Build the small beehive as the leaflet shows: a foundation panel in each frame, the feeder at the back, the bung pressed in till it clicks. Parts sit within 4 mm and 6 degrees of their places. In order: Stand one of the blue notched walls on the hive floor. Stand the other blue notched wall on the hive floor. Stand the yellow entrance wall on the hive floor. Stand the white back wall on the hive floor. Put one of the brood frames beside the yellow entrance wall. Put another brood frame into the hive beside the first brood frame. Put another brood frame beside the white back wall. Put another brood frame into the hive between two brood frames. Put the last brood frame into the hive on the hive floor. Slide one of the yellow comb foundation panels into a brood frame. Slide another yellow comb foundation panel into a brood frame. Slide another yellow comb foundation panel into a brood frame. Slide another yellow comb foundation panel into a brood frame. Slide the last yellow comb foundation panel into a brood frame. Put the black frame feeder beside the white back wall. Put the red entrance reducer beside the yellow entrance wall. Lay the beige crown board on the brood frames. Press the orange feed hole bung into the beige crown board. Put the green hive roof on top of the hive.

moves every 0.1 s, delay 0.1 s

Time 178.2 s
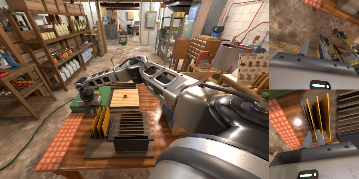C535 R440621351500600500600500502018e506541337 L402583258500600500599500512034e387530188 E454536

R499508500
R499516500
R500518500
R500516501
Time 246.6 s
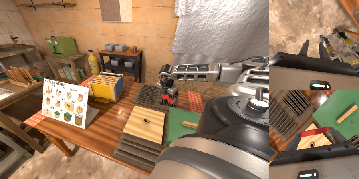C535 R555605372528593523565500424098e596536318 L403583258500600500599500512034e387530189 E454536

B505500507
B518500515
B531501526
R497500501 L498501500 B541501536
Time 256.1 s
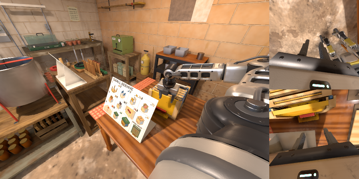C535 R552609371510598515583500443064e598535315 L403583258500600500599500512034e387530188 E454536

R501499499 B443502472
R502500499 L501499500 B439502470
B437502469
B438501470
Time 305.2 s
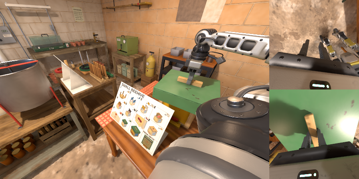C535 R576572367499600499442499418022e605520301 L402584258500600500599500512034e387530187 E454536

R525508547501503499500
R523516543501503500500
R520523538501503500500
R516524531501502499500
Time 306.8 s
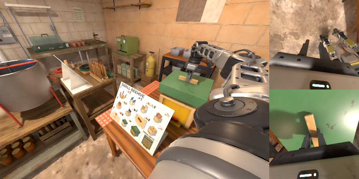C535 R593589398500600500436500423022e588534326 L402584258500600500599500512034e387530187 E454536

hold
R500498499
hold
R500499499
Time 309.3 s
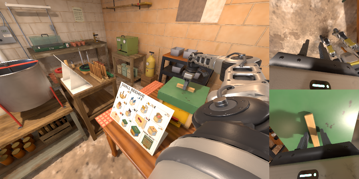C535 R593602397500600500437500423040e588536326 L403584258500600500599500512034e387530187 E454536

R476462486
R469468482e513489486
R464476480
R463482479
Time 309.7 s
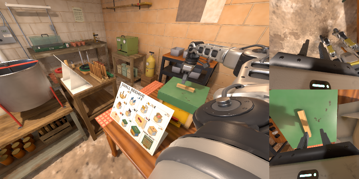C535 R583586392500600501437501423040e594529320 L403584258500600500599500512034e387530188 E454536

R467485481
R473488485
R480492489
R487495493
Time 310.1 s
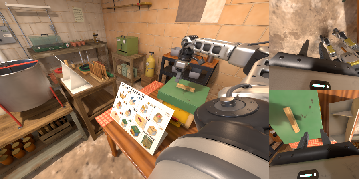C535 R569579384500600501436501423040e596527317 L403584258500600500599500512034e387530188 E454536

R493497496
hold
R499500500
hold
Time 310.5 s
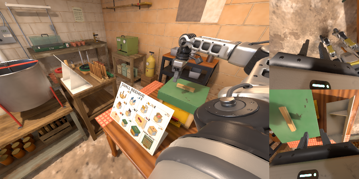C535 R565578381500600500436500423040e596526316 L403584258500600500599500512034e387530188 E454536

hold
hold
hold
R500501501
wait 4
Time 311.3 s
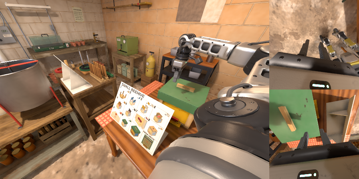C535 R565578382500600500436500423040e596527317 L403584258500600500599500512034e387530188 E454536

hold
hold
hold
hold
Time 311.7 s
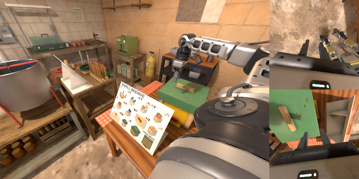C535 R565578382500600500436500423040e596527317 L402584258500600500599500512034e387530188 E454536

hold
hold
hold
hold
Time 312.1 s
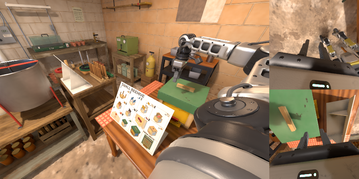C535 R565578382500600500436500423040e596527317 L402584258500600500599500512034e387530188 E454536

done
